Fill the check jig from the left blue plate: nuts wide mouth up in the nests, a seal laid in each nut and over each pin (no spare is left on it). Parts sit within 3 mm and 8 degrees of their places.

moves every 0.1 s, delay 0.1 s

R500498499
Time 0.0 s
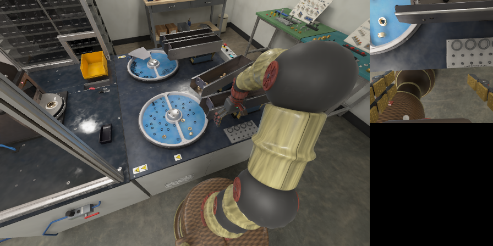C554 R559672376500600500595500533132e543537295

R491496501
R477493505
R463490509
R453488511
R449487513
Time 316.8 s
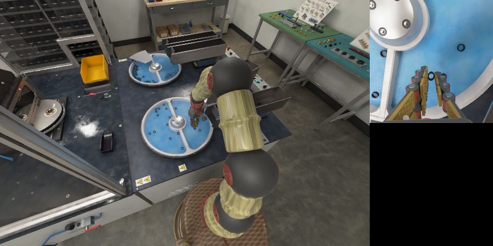C554 R515709391500600501581500559013e526560325

R521498448499498500500
R524499450499498500500
R529499454499498500500
R535500458499497499500
R542501466499497499500
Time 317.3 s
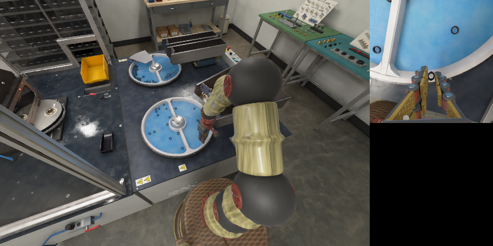C554 R528709365499600501579500562013e532551310

R547502474499498500500
R551502484499498500500
R554503491499498499500
R555504499500498499500
R555504504500498499500
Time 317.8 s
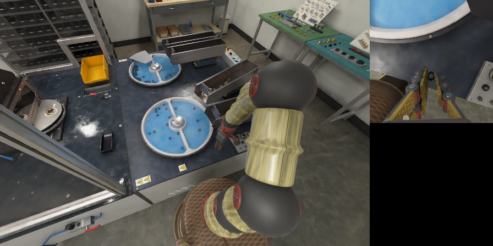C554 R555711355499600500576501565013e544550305

R555504507499498498500
R555504508500498498500
R555504509500498498500
R555503509
R553504509500498499500
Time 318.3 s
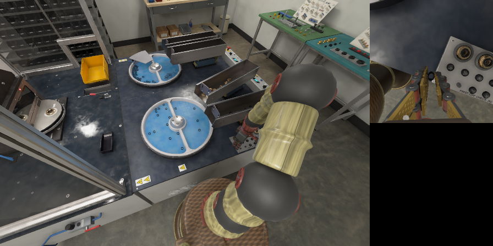C554 R584714358499600500573501568013e559554309

R548505507
R531510504500499498500
R513514502
R502510501
hold
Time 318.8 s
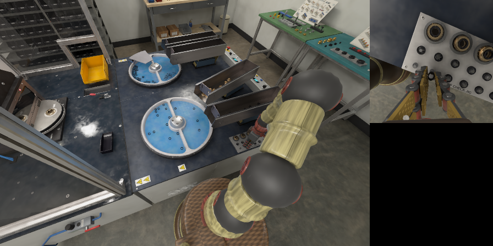C554 R600720361499600500572501569013e570561313

hold
hold
hold
hold
R499499500
R498499500
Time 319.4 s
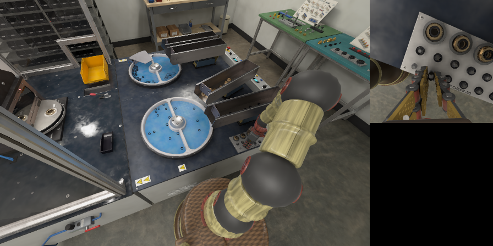C554 R601720361500600500572500569013e570562314

hold
hold
hold
R500501499
R500503499
R500505499
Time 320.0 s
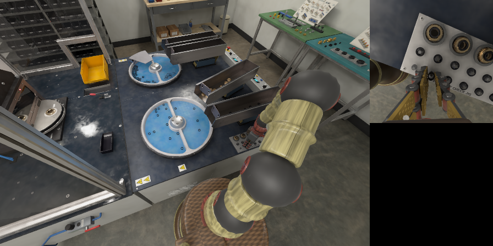C554 R601721361500600500572500569013e571562315

R500505499500500500509
hold
hold
hold
hold
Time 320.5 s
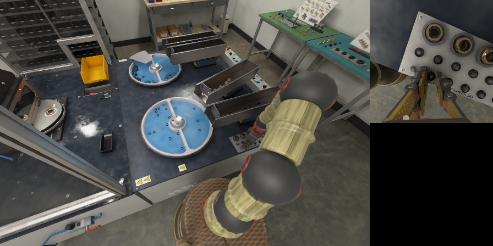C554 R601723361500600500572500569018e572564316

R499498498
hold
hold
hold
R499484499
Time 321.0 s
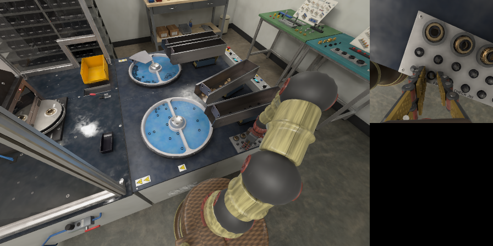C554 R601723361500600500572500569022e571564316

R495470498500500500505
R479467496501501500500
R462475493
R452483492500501500500
R448489491499502500500
